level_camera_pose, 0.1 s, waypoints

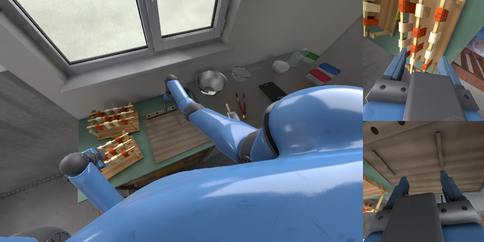R -75 742 535, -3 95 -32, 95 13 29, 70. L -410 637 151, -21 93 31, 53 37 -76, 70. Base. Camera 877, 0 86 51, 100 0 0
R481686384497595468595513529070 L397659288479593531553537424070 B500500500

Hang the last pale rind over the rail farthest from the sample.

done
